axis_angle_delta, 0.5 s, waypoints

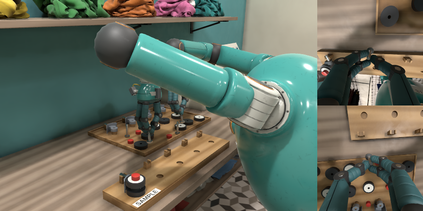R 396 -62 115, -19 12 -97, 18 98 9, 0, tips 0 -8 144, 12 9 147, -12 3 144. L 403 149 116, -8 10 -99, -23 -97 -9, 0, tips 0 7 146, 12 -10 147, -12 -5 146. Base. Camera -39 906 468, 46 -84 -30, -88 -48 1

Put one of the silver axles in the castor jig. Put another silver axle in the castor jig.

right position: -1.1 1.4 0.0; rotation: 0.82 0.43 -0.38 0.2; thumb: 0.0 0.5 -0.2; index: 0.0 -0.8 -0.3; middle: 0.0 -0.1 -0.1
left position: -1.2 0.8 -1.2; rotation: 0.03 0.13 0.99 2.6; thumb: 0.0 -0.3 -0.1; index: 0.0 0.6 -0.3; middle: 0.0 0.0 0.0
base: 0.0 0.0 0.0
